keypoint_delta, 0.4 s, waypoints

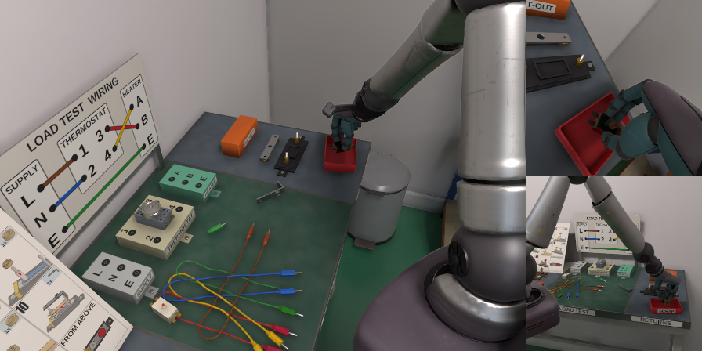R 184 639 827, 0 100 0, -26 0 97, 19, tips 15 30 124, 24 64 125, 7 65 125, -10 42 56, -22 41 51. Camera 696, -3 67 74, 100 4 0

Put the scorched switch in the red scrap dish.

R500504499498500515506500487t502524491i498488496m499488494r500500500l500500500
